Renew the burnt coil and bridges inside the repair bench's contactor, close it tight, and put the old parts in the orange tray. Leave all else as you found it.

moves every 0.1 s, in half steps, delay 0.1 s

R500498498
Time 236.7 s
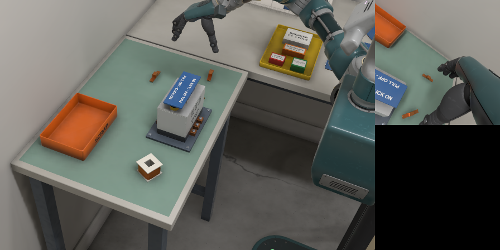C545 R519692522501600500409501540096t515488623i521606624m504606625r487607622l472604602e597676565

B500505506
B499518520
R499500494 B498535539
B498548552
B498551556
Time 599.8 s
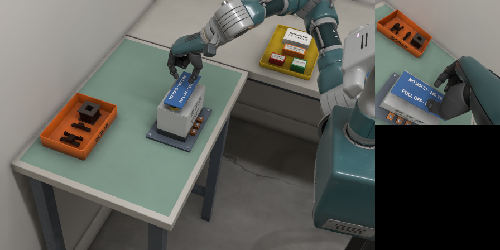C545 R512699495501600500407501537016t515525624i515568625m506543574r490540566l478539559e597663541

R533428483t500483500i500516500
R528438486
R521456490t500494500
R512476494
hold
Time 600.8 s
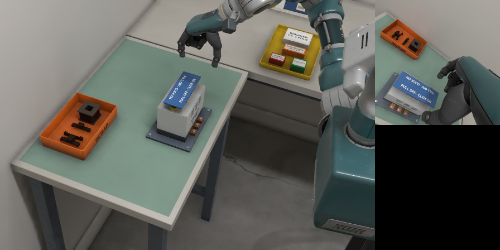C545 R519682492500600500407500537047t515504625i515589625m506543574r490540566l478539559e599657539

hold
hold
hold
hold
hold
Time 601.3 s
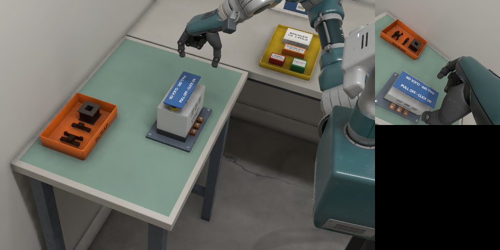C545 R519682492500600500407500537047t515504625i515589625m506543574r490540566l478539559e599657539

done
